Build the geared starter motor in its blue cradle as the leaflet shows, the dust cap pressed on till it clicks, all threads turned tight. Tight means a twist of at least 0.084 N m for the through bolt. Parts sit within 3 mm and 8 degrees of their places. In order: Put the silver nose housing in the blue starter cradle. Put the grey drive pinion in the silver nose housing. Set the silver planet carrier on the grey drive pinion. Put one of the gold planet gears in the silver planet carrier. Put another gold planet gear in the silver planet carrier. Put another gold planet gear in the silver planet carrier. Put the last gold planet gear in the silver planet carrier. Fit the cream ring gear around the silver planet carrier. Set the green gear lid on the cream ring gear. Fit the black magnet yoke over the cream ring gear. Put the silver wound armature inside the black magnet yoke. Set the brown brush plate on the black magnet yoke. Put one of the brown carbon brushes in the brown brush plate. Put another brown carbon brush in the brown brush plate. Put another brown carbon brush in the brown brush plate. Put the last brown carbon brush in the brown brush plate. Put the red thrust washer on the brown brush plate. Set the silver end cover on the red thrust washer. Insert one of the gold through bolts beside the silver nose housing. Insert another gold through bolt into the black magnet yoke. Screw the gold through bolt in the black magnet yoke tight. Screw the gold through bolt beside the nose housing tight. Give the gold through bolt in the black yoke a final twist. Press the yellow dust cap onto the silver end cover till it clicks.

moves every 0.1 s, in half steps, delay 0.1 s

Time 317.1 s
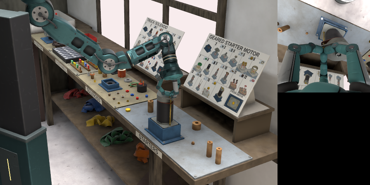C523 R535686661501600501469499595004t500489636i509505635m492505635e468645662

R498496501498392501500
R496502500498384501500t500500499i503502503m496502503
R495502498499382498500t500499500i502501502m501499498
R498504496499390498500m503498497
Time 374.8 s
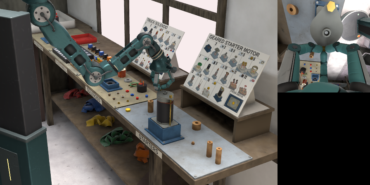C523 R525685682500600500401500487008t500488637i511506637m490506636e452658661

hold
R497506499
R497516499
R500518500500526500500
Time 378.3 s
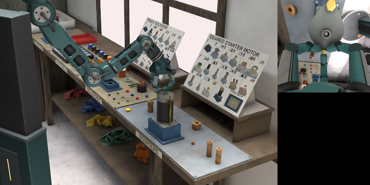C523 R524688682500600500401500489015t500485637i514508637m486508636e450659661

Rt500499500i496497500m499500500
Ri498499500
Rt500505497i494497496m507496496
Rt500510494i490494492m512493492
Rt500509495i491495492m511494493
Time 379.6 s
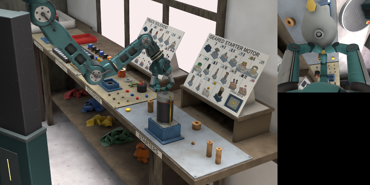C523 R524688682500600500404499527009t500487636i510506636m488507636e451658663

R502498499499560498500t500508494i489494491m513494491
R502498499499538498500t500509493i487493489m514493489
Rt500509494i488493490m513493490
Ri487493489m514493489
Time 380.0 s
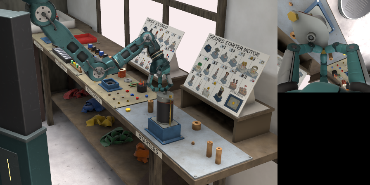C523 R524688682500600500418500558009t500487636i510506636m488507636e454656667

Rt500511493i486492488m516492488
Rt500509494i488493491m513494491
Rt500503498i496498497m505498497
R502496499t500499500i501500500m499500500
Rt500498500m499501500
R502496499t500498500i502501500m498501500
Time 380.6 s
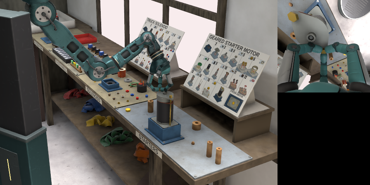C523 R524688682500600500418500558010t500487636i511506636m488507637e454655667

R500492500t500497499i502501499m498501499
R500490500
R500494500t500499500i502501500
R498498501m500500501
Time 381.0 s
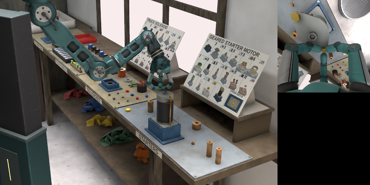C523 R524686681501600500418500558016t500484636i513507636m485508636e454655667

Rt500500501
hold
R500500500499494503500
R500502500499460503500
R500502500500424500500
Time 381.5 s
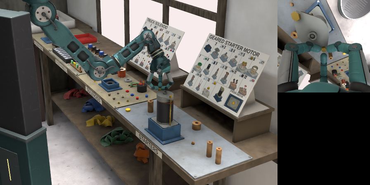C523 R524686682500600500417500556017t500483637i514508636m485509637e455655667

R499504498502408499500
R499504498502410499500
R501506497499444498500
R502508499
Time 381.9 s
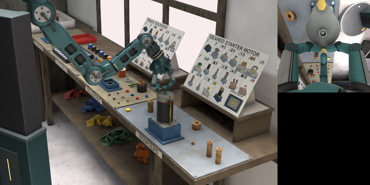C523 R524687682499600500400499497017t500483637i514508636m485509637e451658662

R501506502500498500500
hold
hold
hold
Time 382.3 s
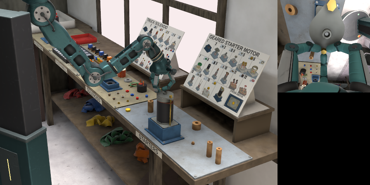C523 R524688682500600499401500489017t500483637i514508636m485509637e451659661

Rt500504500i497498500m503498500
Rt500505500i496498500m505497500
Rt500505500i496498500m501500499
Rt500499500i498499500
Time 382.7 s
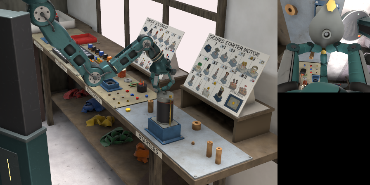C523 R524688682500600500401500489013t500486637i512507636m486508638e451659661

Rt500504496i494497495m508495494
Rt500508493i490494491m513492491
Rt500509494i489494491m513492491
hold
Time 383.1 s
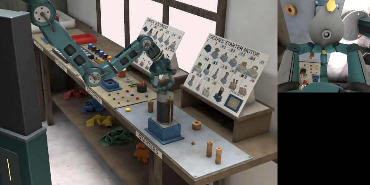C523 R524688682500600500401500489010t500487636i511506636m487507636e451659661

R500498500502506499500
R500500500502530499500
R500500500500552500500
R500500500498562501500
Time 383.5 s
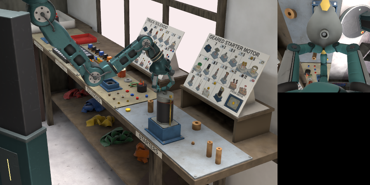C523 R524688681500600500400500504010t500488636i510506636m487508636e451659661

R500500500500564500500
R500498500500564500500
R501498502500556500500i489494492m513492491
R503500501500534500500
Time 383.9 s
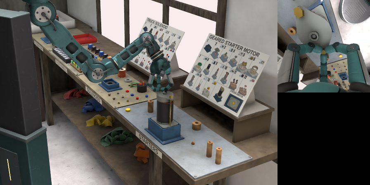C523 R524688681500600500413500549010t500488636i511506636m487507636e453657665

hold
Rt500509494i487493490m514492490
Rt500510493i486492488m515491488
Rt500507495i489494492m512493492
R500498500t500502499i497498498m504498498
Rt500499500i501500500m499500500
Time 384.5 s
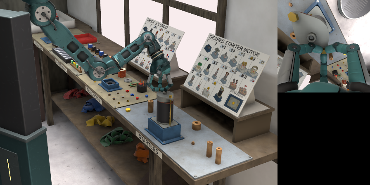C523 R524688682500600500418500558009t500488636i511506636m488507637e454655667

R500496500t500498500i501501500m499501500
R500494500t500498500i502501500m498501500
R500492500t500498499m498501499
R500490500t500498500
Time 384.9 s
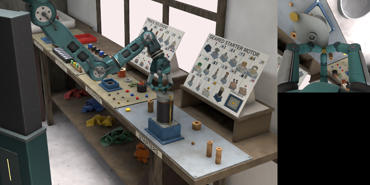C523 R524687682500600500418500558013t500486636i513507636m486508637e454655667

Rt500498500i501501500m500500499
hold
Ri501501500
hold
R500500500500492500500
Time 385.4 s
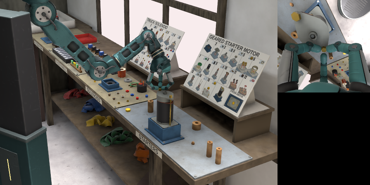C523 R524686682500600500418500558016t500484636i514508636m485508636e455655667

R500502500500456500500
R500504500500420500500
R499504498500406500500
R499502498500414500500
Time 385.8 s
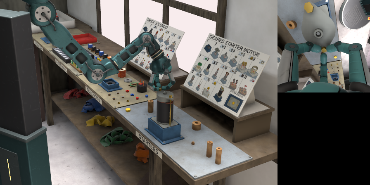C523 R524686682499600500402499520017t500484636i514508636m485508636e453657664

R500506500499450498500
R500510500502484499500
hold
R500502500500500500500
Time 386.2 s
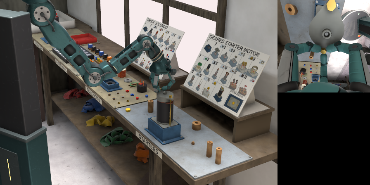C523 R524688682500600500401500488017t500484636i514508636m485508636e451659661

hold
hold
hold
Rt500505500i496498500m504498500
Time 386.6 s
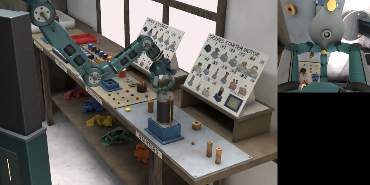C523 R524688682500600500401500488017t500484636i514508636m485508636e451659661

hold
Ri496498500m504498500
Rt500498500i496498500m499500500
Rt500502499i497498498m504498498
Rt500507495i492495493m510494493
Rt500510494i490494491m512493491
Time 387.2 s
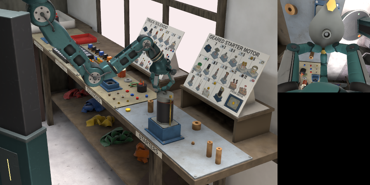C523 R524688681500600500401500488011t500486637i510506637m487507637e451659661

hold
Rt500508495
hold
R500498500500518500500
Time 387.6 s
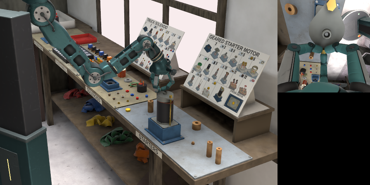C523 R524688682500600500401500488008t500488636i510506636m488507636e451659661

R500498500500544500500
R500498500500560500500
R500498500499564498500
R500498500499564498500
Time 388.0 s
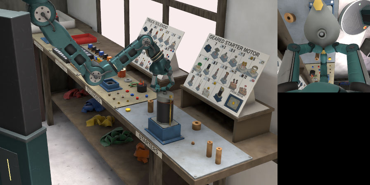C523 R524688682499600500401499516009t500488636i510506636m488507636e451658663

R502498499500562500500
R502498499500546500500t500509494i489493491m512492490
R502498499500522500500t500510493i487492490m514491489
Rt500511492i486492488m515490487
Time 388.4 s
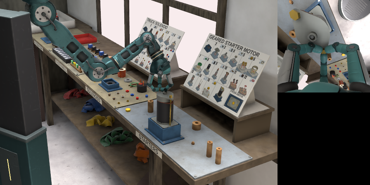C523 R524688682500600500417500556009t500488636i510506636m488507636e454656667

Rm515490487
Rm515491488
Rt500505497i493496495m508495495
Rt500499500i499500500m501500500
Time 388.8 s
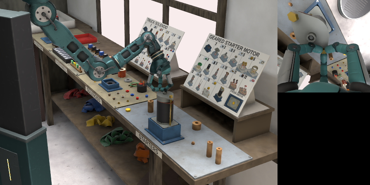C523 R524688682500600500418500558009t500488636i510506636m488507636e454655667

R502496499i501500500m499500500
R502496499t500498500i502501500m498501500
R500494500t500498499i502501499m498501499
R500490500t500497499i502501499m498501499
R500492500t500498500i502501500
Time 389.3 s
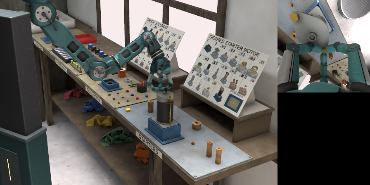C523 R524687681500600500418500558013t500486636i512507636m486508637e454655667

Rm500500501
Rm501500500
hold
hold
R498500501500474500500
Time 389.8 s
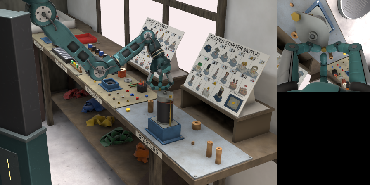C523 R524686681500600500418500558016t500484636i514508636m485508636e455655667

R498502501500436500500
R499504498500412500500
R499502498500406500500
R500504500500430500500
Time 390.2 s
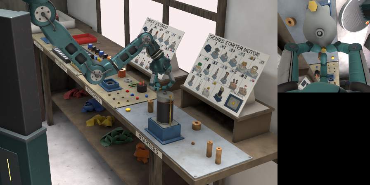C523 R524686682499600500401499511016t500484636i514508636m486508636e452658664

R502508499500468500500
R500510500
hold
R500500500
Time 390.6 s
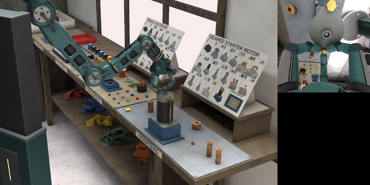C523 R524688682499600500401499488016t500484636i514508636m486508636e451659661

hold
hold
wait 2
R501500502
hold
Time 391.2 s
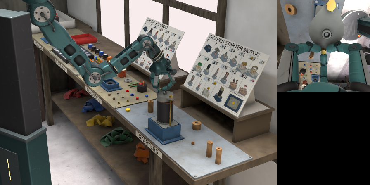C523 R524688682499600500401499489016t500484636i514508636m486508636e451659661

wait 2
Rt500505500i496498500m504498500
hold
Rt500505500i496498500m499500500
Rt500502498i497498497m504498497
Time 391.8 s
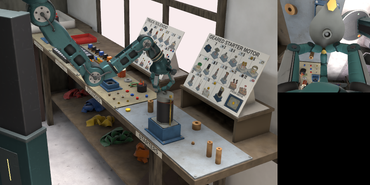C523 R524688682500600500401500489012t500487637i512507637m486508637e451659661

Rt500506495i491495492m510494492
R500500500t500507494i489494491m513493491
hold
hold
R500498500502518499500
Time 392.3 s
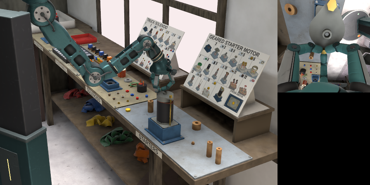C523 R524688682499600500401499489010t500488636i511506636m487507636e451659661

R500498500502544499500
R500498500499558498500
R501498502499562498500
R501498502500564500500t500507494i489494491m513492490
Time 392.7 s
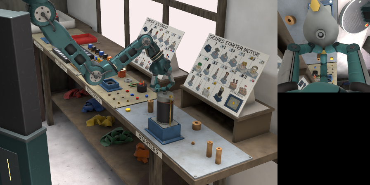C523 R524688682500600500402500521009t500488635i511506636m487507636e451658663

R503498501500564500500t500509494i487493490m514492489
R502498499498548501500t500510493i486492488m514492488
R502498499
R502498499500504500500
